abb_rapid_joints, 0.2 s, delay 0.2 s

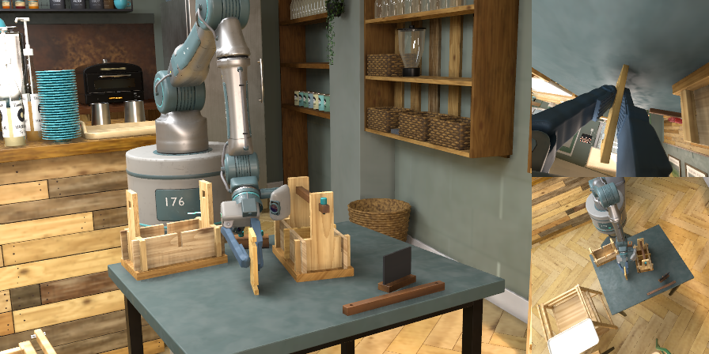R joints -23 54 121 19 -41 -2, 603 185 51, 72 7 -69, -9 100 1, 9. Torso joints 259. Base. Camera 1854 153 481, -98 5 -19, 6 100 -3
MoveAbsJ [-23.1,53.7,120.8,19.5,-41.1,-1.9], vmax, fine, tool0;
g_MoveTo 8.6;
Set_torso [258.9];
Set_base [0.0,0.0,0.0];

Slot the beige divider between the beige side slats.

MoveAbsJ [-23.1,53.3,120.9,19.6,-40.8,-2.0], vmax, fine, tool0;
g_MoveTo 0.0;
